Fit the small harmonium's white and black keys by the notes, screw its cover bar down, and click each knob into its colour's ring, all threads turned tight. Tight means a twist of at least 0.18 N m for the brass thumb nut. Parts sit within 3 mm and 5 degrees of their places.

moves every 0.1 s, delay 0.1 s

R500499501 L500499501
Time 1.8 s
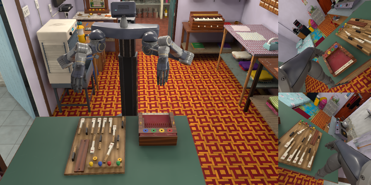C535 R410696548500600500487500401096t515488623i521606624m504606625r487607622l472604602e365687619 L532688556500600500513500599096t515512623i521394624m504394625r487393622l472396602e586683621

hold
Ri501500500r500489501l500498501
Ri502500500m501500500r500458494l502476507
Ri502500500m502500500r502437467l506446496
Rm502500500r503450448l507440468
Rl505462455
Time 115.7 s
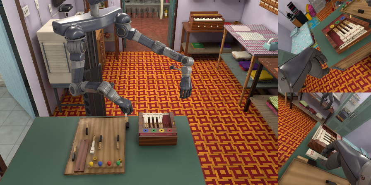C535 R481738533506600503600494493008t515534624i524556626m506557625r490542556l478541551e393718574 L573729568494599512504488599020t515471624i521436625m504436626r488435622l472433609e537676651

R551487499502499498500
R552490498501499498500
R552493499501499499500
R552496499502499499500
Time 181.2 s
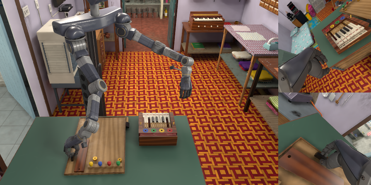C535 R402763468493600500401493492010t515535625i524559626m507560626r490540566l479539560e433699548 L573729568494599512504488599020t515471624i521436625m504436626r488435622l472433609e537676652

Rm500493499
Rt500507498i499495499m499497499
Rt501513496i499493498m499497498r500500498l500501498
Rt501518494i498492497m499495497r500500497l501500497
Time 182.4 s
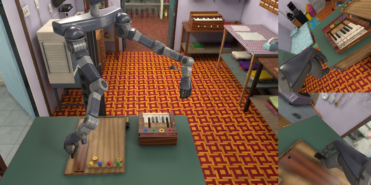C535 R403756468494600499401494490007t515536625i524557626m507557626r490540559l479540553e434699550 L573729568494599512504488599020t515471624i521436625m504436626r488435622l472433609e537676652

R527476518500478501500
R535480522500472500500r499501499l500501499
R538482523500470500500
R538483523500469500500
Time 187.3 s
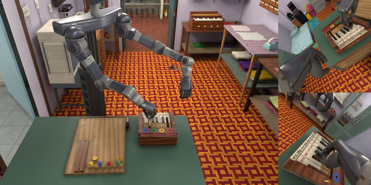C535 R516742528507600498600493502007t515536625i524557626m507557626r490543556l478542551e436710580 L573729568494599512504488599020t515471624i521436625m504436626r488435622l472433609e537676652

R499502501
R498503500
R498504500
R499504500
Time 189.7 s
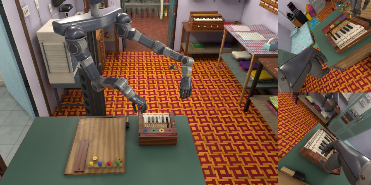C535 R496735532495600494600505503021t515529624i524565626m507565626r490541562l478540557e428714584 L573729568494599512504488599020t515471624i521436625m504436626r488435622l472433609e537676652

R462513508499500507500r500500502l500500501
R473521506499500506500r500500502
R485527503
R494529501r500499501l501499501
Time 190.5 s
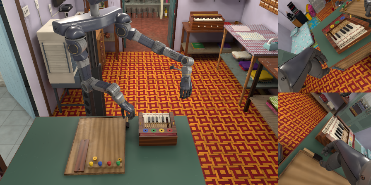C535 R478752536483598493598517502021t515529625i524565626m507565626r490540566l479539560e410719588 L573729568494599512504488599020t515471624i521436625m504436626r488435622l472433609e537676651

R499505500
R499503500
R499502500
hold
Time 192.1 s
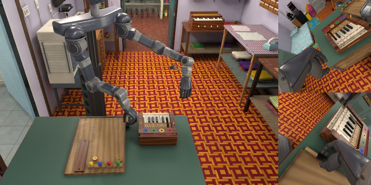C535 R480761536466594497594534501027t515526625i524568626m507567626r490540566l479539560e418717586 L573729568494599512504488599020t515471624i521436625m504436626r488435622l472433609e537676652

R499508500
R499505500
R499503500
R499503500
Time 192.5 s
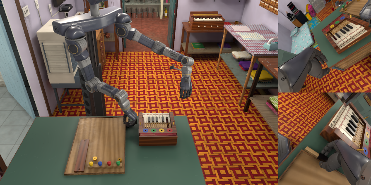C535 R480765536466594497594534501027t515526625i524568626m507568626r490540566l479539560e418717586 L573729568494599512504488599020t515471624i521436625m504436626r488435622l472433609e537676652

hold
hold
Rt500505500i500495500m500495500
Rt500506500i500494500m500494500
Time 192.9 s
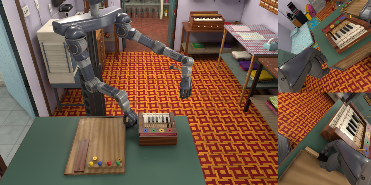C535 R480765536466594497594534501027t515526625i524567626m507567626r490540566l479539560e417717586 L573729568494599512504488599020t515471624i521436625m504436626r488435622l472433609e537676652

Rt500506500i500494500m500494500
Rt500502499i500498499m499499499
Rt500506498i499496498m499497498r500500499l500500499
Rt501511497i499494498m499495498r500500497l500500497
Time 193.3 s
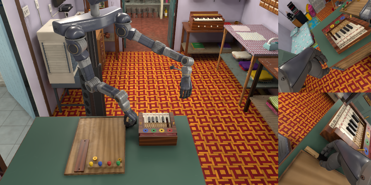C535 R480765536466594497594534501021t515528625i524564626m506564626r490540566l479539560e417717586 L573729568494599512504488599020t515471624i521436625m504436626r488435622l472433609e537676652

Rl501500497
Rt501507498i499497499m500498499r500500497
Rr500500497l501500497
hold
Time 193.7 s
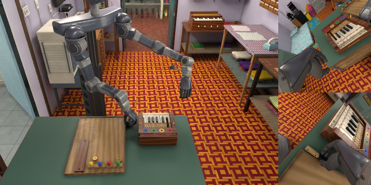C535 R480765536466594497594534501016t515531624i523561625m506562625r490540563l479539557e418717586 L573729568494599512504488599020t515471624i521436625m504436626r488435622l472433609e537676652

hold
Rt500504499i500499500r500501499l500501499
R498500501t500501500m500499500r500501500l500500501
Rt500499500i500501500m500501500r500500501
R499499501t500498500i500502500m500502500
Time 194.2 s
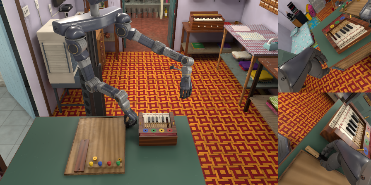C535 R480765536466594497594534501016t515531624i523562625m506562625r491540560l479540554e417717586 L573729568494599512504488599020t515471624i521436625m504436626r488435622l472433609e537676652

R499499505t500497500i500504500m500504500
R498499510i500503500m500503500
R498499513
R498499513i500501500m500502500r500500502l500500502
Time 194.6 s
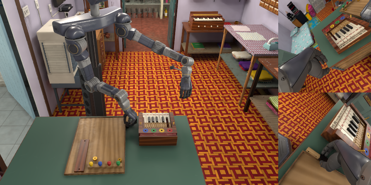C535 R480765538466594497594534501022t515528624i523565625m506565625r491540561l479539555e416718587 L573729568494599512504488599020t515471624i521436625m504436626r488435622l472433609e537676652

R499500513t500499500i500502500
R498500512i500502501r499500503
R498499510t500498501l500500502
R499499507r500500502
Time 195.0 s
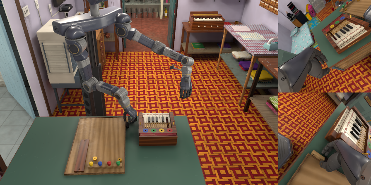C535 R479765544466594497594534501025t514527624i523567625m506567625r490540564l479539557e412719588 L573729568494599512504488599020t515471624i521436625m504436626r488435622l472433609e537676652

R499500505l500500502
R499500504
hold
hold
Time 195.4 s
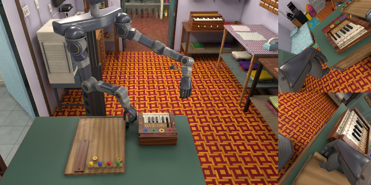C535 R479765546466594497594534501027t514525625i523568626m506567625r490540566l479539560e411719589 L573729568494599512504488599020t515471624i521436625m504436626r488435622l472433609e537676652

hold
R499500500501501502500t501506500i500495500m500496501
R499501500501502504500
R499501500500502504500t500502499i500498499m500499500
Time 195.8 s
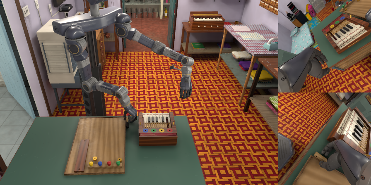C535 R479765546464593498593536500022t515528625i523565626m506566626r490540566l479539560e412719589 L573729568494599512504488599020t515471624i521436625m504436626r488435622l472433609e537676652

R499501500500502504500t500506499i500496499m500498499l500500499
R499501500500502504500t500501500i500499500l501500500
R499501499500501503500m500498500
R499500500500500502500
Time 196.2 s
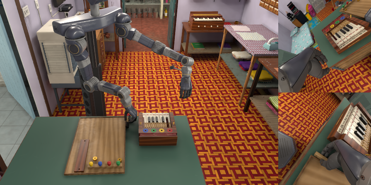C535 R479766546458591499591542498015t515532624i523562625m506563625r490540566l479539559e415718588 L573729568494599512504488599020t515471624i521436625m504436626r488435622l472433609e537676652

Rt500499500
hold
hold
R499500500t500505500i500495500m500495500
R499501500
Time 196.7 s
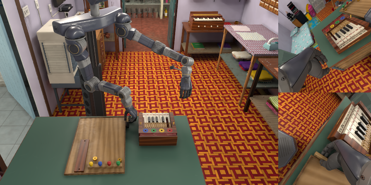C535 R479766546457590499590543498016t515531624i523562625m506562625r490540566l479539560e416718588 L573729568494599512504488599020t515471624i521436625m504436626r488435622l472433609e537676652

Rt500505500i500495500m500495500
Ri500499499m500499499
Rt501509497i500498498m500498498r500501499l500500499
Rt501512496i499496498m500497498r500500497l500500497
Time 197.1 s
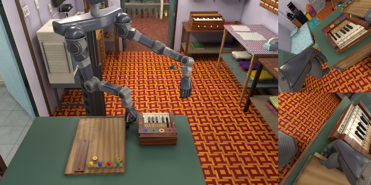C535 R479766546457590499590543498011t515533625i524559625m506559625r490540565l479539559e416718588 L573729568494599512504488599020t515471624i521436625m504436626r488435622l472433609e537676652

Rm500496498
Ri499494499r500500497l501500497
R499500500m500495499r500500497l501501497
hold
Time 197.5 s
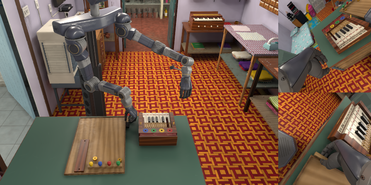C535 R479766546457590499590543498010t515534625i524559625m506559625r491540562l479539556e416718588 L573729568494599512504488599020t515471624i521436625m504436626r488435622l472433609e537676652

R499499500i499495498r499500497l500500498
R498496500m499496498l500500498
R498491500r500501497l500500498
R498489500
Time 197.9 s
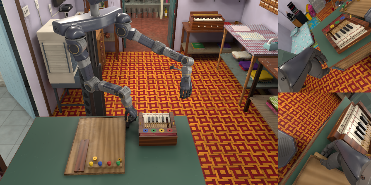C535 R479765546457590499590543498010t515534624i523558625m506559626r490540559l479540553e416718588 L573729568494599512504488599020t515471624i521436625m504436626r488435622l472433609e537676652

R498489500m500495498l500501499
R498489500
R496489498501500499500r499501499l500501499
R491492491501501497500
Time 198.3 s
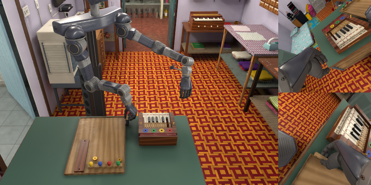C535 R479760546457590499590543498010t515534624i523559625m506559625r491541557l479541552e416718588 L573729568494599512504488599020t515471624i521436625m504436626r488435622l472433609e537676652

R486496484501501496500
R482498479501500494500t502511497r500502499l500501499
R479499476501500493500
R478500475502500492500e497501500
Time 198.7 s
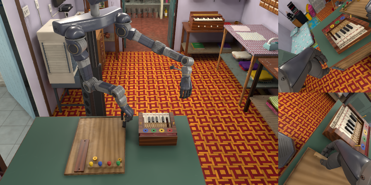C535 R473758538464593501593536498010t515534625i523559625m506559625r490543556l478542551e414718587 L573729568494599512504488599020t515471624i521436625m504436626r488435622l472433609e537676652

R478500474502500492500
R478500474501500492500
R478499474501501492500
R478499475501501493500
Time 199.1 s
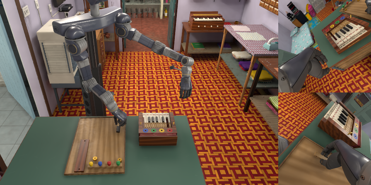C535 R463759527476597503597524498010t515534625i523559625m506559625r490543556l478542551e412719587 L573729568494599512504488599020t515471624i521436625m504436626r488435622l472433609e537676652

R479500475501500493500
R479500474502500492500
R478499474502500492500
R478500475501500493500
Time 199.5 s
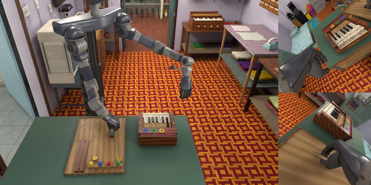C535 R453759515489599506599511498010t515534625i523559625m506559625r490543556l478542551e416718582 L573729568494599512504488599020t515471624i521436625m504436626r488435622l472433609e537676652

R479500476501500493500
R482502479501500494500
R486504484501500495500
R492506491
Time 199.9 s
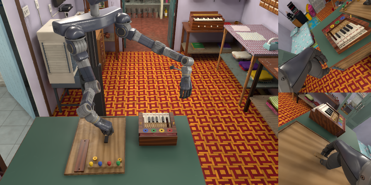C535 R446760506498600507600502498010t515534625i523559625m506559625r490543556l478542551e419716575 L573729568494599512504488599020t515471624i521436625m504436626r488435622l472433609e537676652

R496506497500501499500
R498505500
R499503501
R500502501
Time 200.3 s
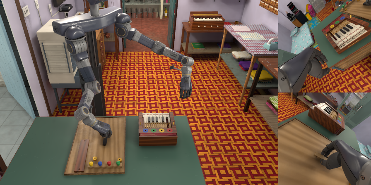C535 R445762504500600507600500498010t515534625i523559625m506559625r490543556l478542551e419716573 L573729568494599512504488599020t515471624i521436625m504436626r488435622l472433609e537676652

hold
hold
R499500501
hold
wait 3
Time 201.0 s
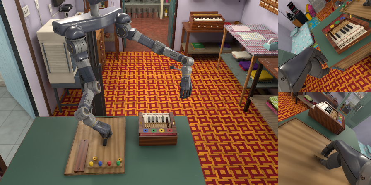C535 R445763505500600507600500498010t515534625i523559625m506559625r490543556l478542551e419716573 L573729568494599512504488599020t515471624i521436625m504436626r488435622l472433609e537676652

hold
hold
R500499501
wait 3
R499502501499500500500
R499503501497500500500
R499503501497500500500t500511497i500496499
R499503501497500499500
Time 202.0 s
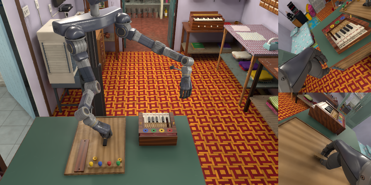C535 R445764505500600505600501498010t515534625i523559625m506559625r490543556l478542551e418716574 L573729568494599512504488599020t515471624i521436625m504436626r488435622l472433609e537676652

hold
hold
hold
R500500500t501508497i499496499m500496498
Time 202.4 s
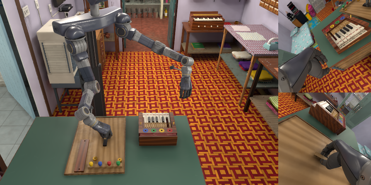C535 R445765505500600503600500498010t515534625i524559625m506559625r490543556l478542551e417717576 L573729568494599512504488599020t515471624i521436625m504436626r488435622l472433609e537676652

Rt500503499i500499499m500499499
Rt500499500i500501500m500501500
Rt500498500i500503500m500502500
Rt500497500i500504500m500503500
Rt500496500i500505500m500504500
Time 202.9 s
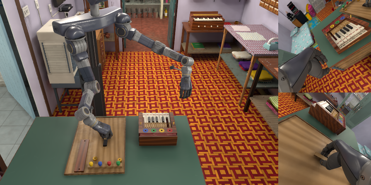C535 R445765505500600503600500498014t515532625i524561625m506561625r490543556l478542551e417717576 L573729568494599512504488599020t515471624i521436625m504436626r488435622l472433609e537676652

Rt500495500i500505500m500505500r500498504l500498504
Rl500499503
Rr500498507l501498505
Rr500500504l500499502
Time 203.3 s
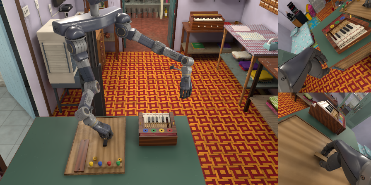C535 R445765505500600503600500498024t515527625i524566625m506566625r490541559l478541554e417717576 L573729568494599512504488599020t515471624i521436625m504436626r488435622l472433609e537676652

R499498501r500500504l500500502
R499492501r500500502l500500502
R499485501r500500502e506498498
R500481501500501500500r500500502
